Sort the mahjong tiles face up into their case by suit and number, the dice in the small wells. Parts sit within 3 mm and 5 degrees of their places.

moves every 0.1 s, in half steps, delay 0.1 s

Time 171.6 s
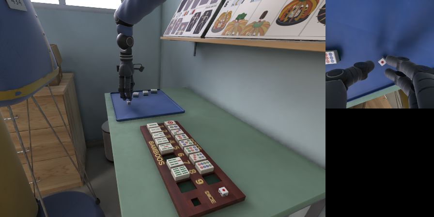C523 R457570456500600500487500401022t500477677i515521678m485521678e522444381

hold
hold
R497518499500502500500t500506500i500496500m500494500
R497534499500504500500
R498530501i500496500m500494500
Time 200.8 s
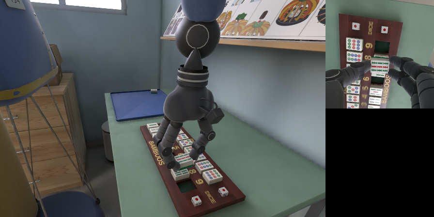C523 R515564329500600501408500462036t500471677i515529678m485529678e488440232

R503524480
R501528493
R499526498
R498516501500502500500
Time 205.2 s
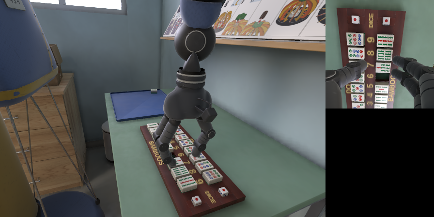C523 R514565341500600500405500468051t500462677i515536678m485536679e501438246

R481496608500504500500e567492598
R481496608e562492601
R480498609502504499500e555496602
R480498609e550500600
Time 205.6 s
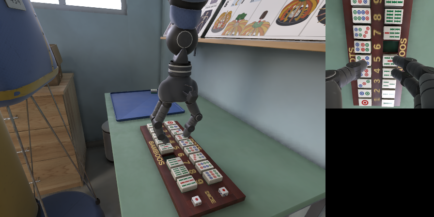C523 R511565361500600499404500470051t500462677i515536678m485536679e512436264

R481496608501504502500e545500603
R481496608501504502500e539502606
R481498608502504499500e535504602
R481496608502504499500e530506605
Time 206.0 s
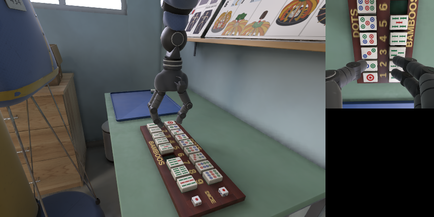C523 R507565387500600499403500474051t500462677i515536678m485536679e524435294

R481496608e524508607
R480498606500504500500e521510605
R481498608502504499500e514508606
R481498608502504499500e510506602
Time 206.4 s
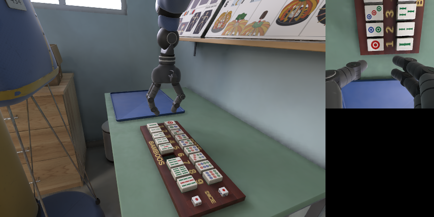C523 R503565407500600499403500476051t500462677i515536678m485536679e528436313

R480496606e506510599
R480496606502504499500e502512599
R482498605502504499500e498510597
R481500608502504499500e494514599
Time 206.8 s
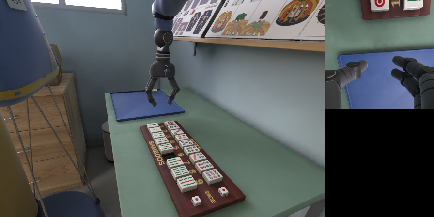C523 R500565430500600499402500479051t500462677i515536678m485536679e530437336

R481498608502504499500e490514599
R480496609e486510596
R481496608502504499500e483510594
R481496608e477510597
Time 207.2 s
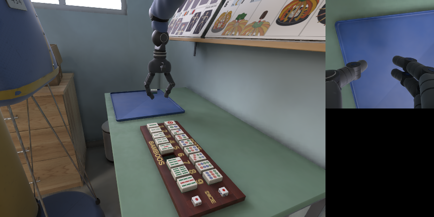C523 R497565453500600500402500482051t500462677i515536678m485536679e527439359

R481498608500504500500
R480500606502504499500e464492601
R480498606502504499500e457474601
R481496608502504499500e454486600
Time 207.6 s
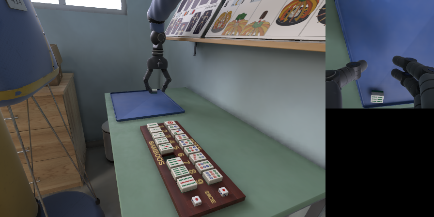C523 R493565476499600499401499485051t500462677i515536678m485536679e521439380

R482498605502504499500e459508588
R483510594e462522580
R487520577502502499500
R490522553
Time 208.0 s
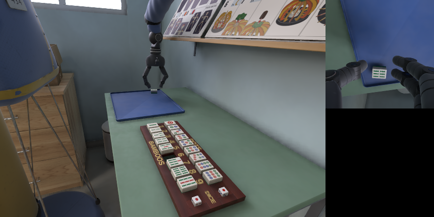C523 R490566498499600499401499487051t500462677i515536678m485536679e512438401

R495518532
R496510514
hold
hold
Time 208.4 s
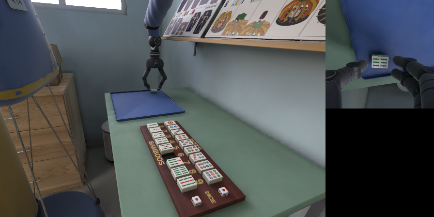C523 R488570506499600499401499488051t500462677i515536678m485536679e508443408

hold
hold
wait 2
R498498496
hold
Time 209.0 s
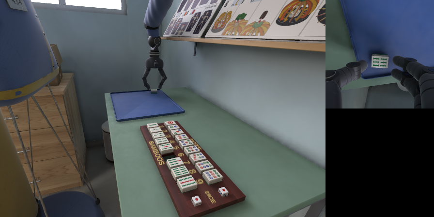C523 R488570506500600500401500488051t500462677i515536678m485536679e508442408

hold
hold
R499514498t500506500i500495500m500494500
R499530498
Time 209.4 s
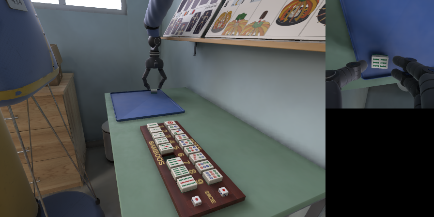C523 R488571506500600500401500488051t500462677i515536678m485536679e508442408

R500526500t500506500i500495500m500494500
R500510500t500506500i500495500m500494500
Rt500506500i500495500m500494500
Rt500501500i500495500m500494500
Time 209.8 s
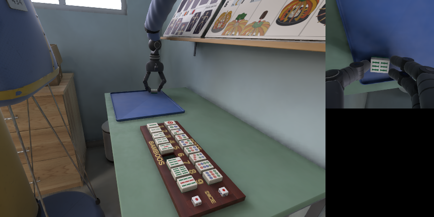C523 R489575506500600500401500488037t500470677i515530678m485529679e508446408

Rt500504499i500498500m500498499
R497498499t500507497i500497498m500496498
R498488501t500509497i500497498m500496498
R499476498i500495498m500494498
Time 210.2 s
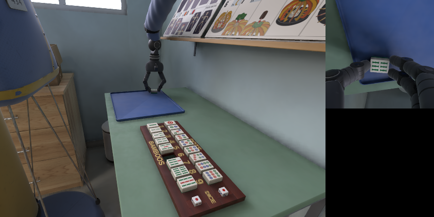C523 R488575506500600500401500488036t500471677i515530678m485529678e508445408

R500464491
R499458482i500494499
R501458465
R506466444500498500500e523468454
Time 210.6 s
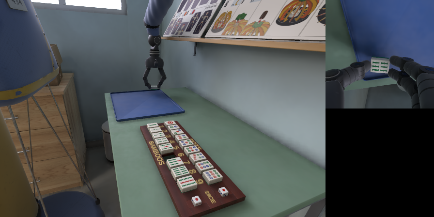C523 R489567502500600500401500488036t500471677i515529678m485528678e510440403

R508478423500496500500
R510484406500496500500
R511492394498496501500
R512496389498496501500
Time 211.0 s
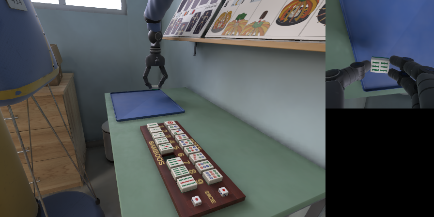C523 R491564483501600501401501485036t500471677i515529678m485528678e518435387

R512498389498496501500e533490407
R512498389498496501500e531488401
R512496389498494501500e526488402
R511498390e523492401
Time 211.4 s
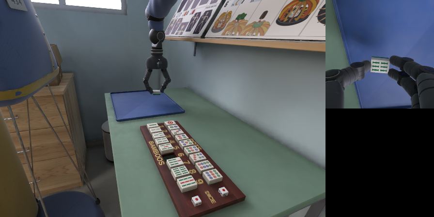C523 R494564462501600501402501482036t500471677i515529678m485528678e523433371

R511498390498496501500e520494398
R511500390498496501500e516496396
R511498391498494501500e512496396
R513498390e506494394
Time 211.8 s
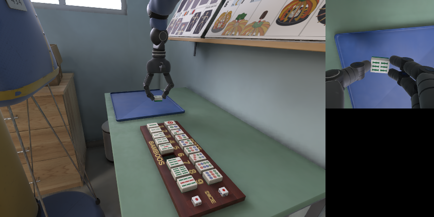C523 R496564438500600501402500479036t500471677i515529678m485528678e528431349

R512498389498496501500e501492393
R511498390498496501500
R511496391497494499500
R511498391
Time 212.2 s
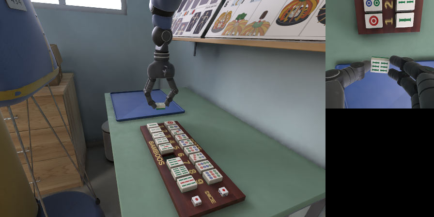C523 R500564411500600501403501475036t500471677i515529678m485528678e528429319

R511498390498496501500e482498380
R512498389498496501500e476498381
R511498391498494501500e471502379
R511498390e464506376
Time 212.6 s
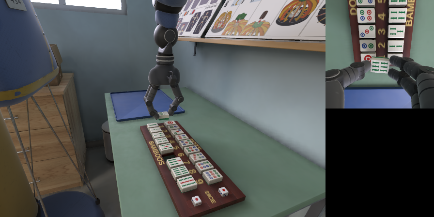C523 R502564390500600501404500472036t500471677i515529678m485528678e524428300

R511498390499496498500e457506375
R511496391499496498500e451506376
R510498397498496501500e448510383
R510498401498496501500e444510394
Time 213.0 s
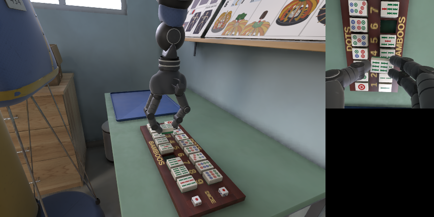C523 R505564367500600501405500469036t500471677i515529678m485528678e515429273

R510500417497496499500
R506504435
R503514460
R500524479
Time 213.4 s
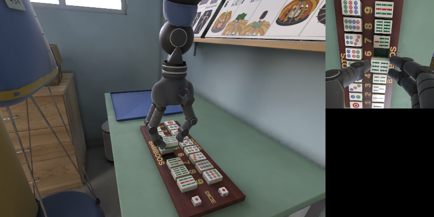C523 R507565350500600501406500467036t500471677i515529678m485528678e505432254

R498530492e499538485
R499526498e500550487
R498516501e499536485
hold
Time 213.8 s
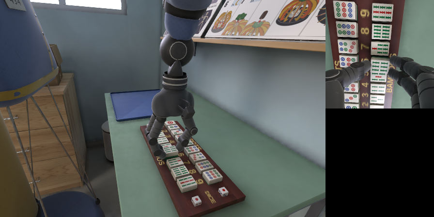C523 R507571348500600500406500467036t500471677i515529678m485528678e504439251

hold
hold
R498496501
R498496501500498500500
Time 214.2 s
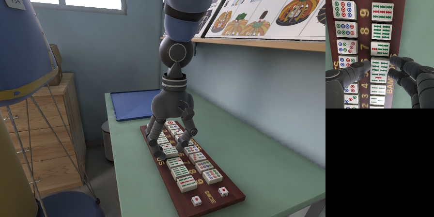C523 R507571348500600500406500467036t500471677i515529678m485528678e504440251

R498498501
R499502503500494500500
R499504503
R497506504
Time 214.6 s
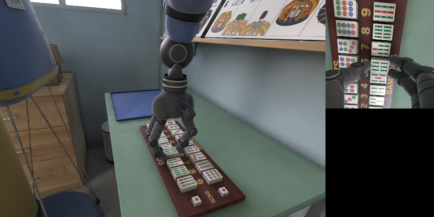C523 R507572348500600500407500464036t500471677i515529678m485528678e505441251

R496506502
R497506499
R497504499
hold
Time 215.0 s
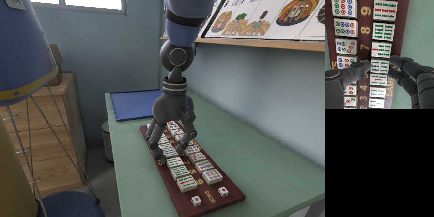C523 R507574348500600500407500464036t500471677i515529678m485528678e505441251

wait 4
R497496504
hold
R497498504500498500500
hold
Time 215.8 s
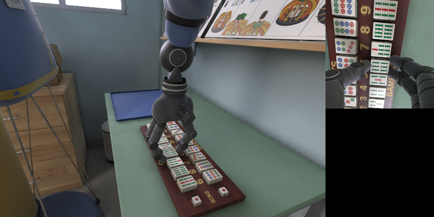C523 R507574348500600500407500464036t500471677i515529678m485528678e505442251

hold
Rt500505499i500496499m500495499
Rt500502500i500499500m500498500
R498496501t500499500i500501500m500501500
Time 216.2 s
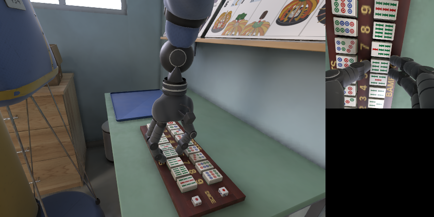C523 R507574348500600500407500463036t500470677i515529678m485528678e505442251

Rt500498500i500502500m500502500
Rt500497500i500503500m500504500
Rt500496500i500504500m500504500
Rt500494500i500505500m500506500
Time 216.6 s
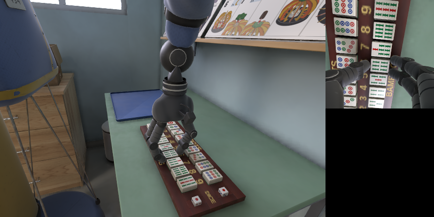C523 R507574348500600500407500463041t500468677i515532678m485531679e505442251

hold
hold
hold
R496494502
R496484502
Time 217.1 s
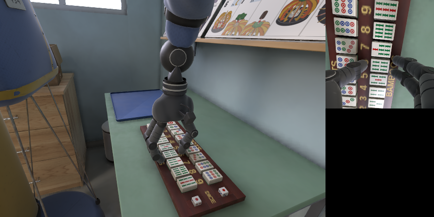C523 R507574348500600500407500463051t500462677i515536678m485536679e505442251

R498470501
R503452494
R509438484e471468472
R518428470
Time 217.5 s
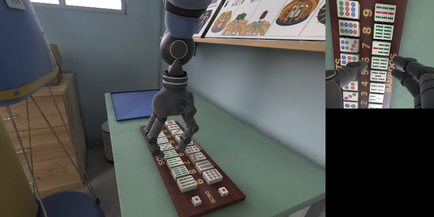C523 R508568348500600500407500463051t500462677i515536678m485536679e503439249

R527422458
R534418450
R537418446e444478444
R536424449e450478454
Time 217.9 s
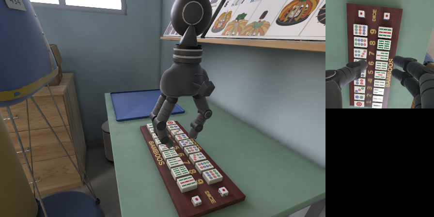C523 R513552339500600501407500463052t500462677i515536678m485536679e493433239

R530434454
R522448465
R515462478e479482486
R506480490e489480497
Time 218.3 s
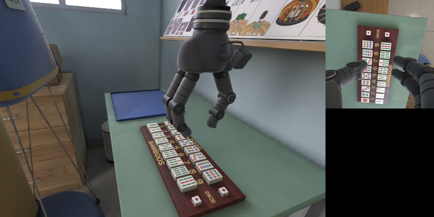C523 R520538329500600501407500463052t500462677i515536678m485536679e483428230

Re497494499
hold
hold
hold
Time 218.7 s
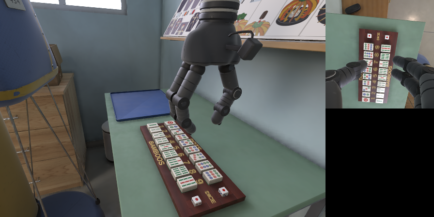C523 R521536328500600500407500463052t500462677i515536678m485536679e483426230

hold
hold
hold
hold
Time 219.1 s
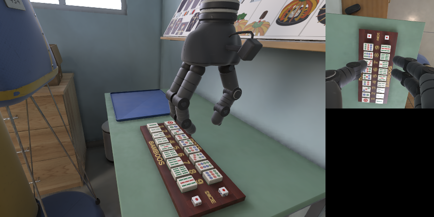C523 R521536328500600500407500463052t500462677i515536678m485536679e483426230

hold
hold
hold
hold
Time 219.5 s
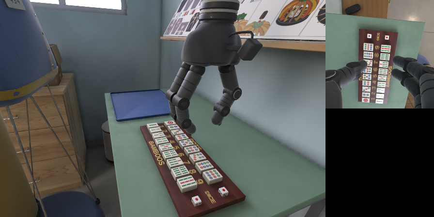C523 R521537328500600500407500463052t500462677i515536678m485536679e483426231

done
